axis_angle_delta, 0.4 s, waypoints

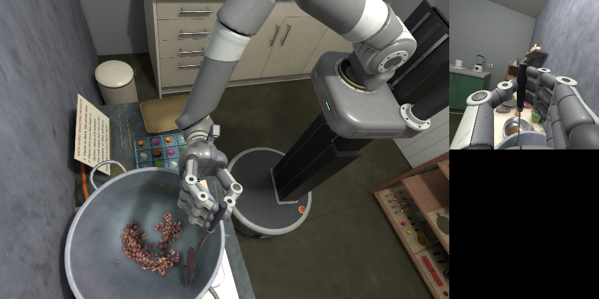R 537 382 473, -7 96 28, 98 1 19, 9, tips 0 -22 175, 30 11 178, 0 11 178, -30 10 177. Base. Camera 615 505 950, -21 -47 -86, -98 11 18

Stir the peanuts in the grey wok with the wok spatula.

position: 1.0 -0.3 -1.9; rotation: -0.47 -0.88 0.01 2.6; gripper: 0.0; thumb: 0.0 2.8 -1.3; index: 0.0 -1.5 -0.7; middle: 0.0 -1.9 -0.9; ring: 0.0 -1.4 -0.7
